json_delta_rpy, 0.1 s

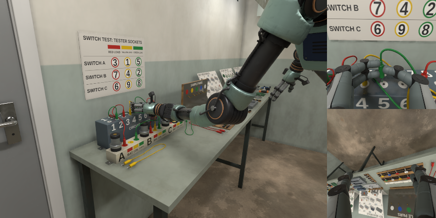R 428 -293 223, 42 -15 -89, -6 98 -19, 126, tips 0 -75 146, 12 74 147, -12 74 147. L 707 446 169, 86 50 0, 50 -86 -4, 3, tips 0 11 129, 12 -10 131, -12 -10 130. Base. Camera -226 696 420, 88 -39 -28, -40 -91 1

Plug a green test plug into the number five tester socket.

{"left": {"position": {"x": 0.7, "y": -0.1, "z": -0.2}, "grip": 0.00}}
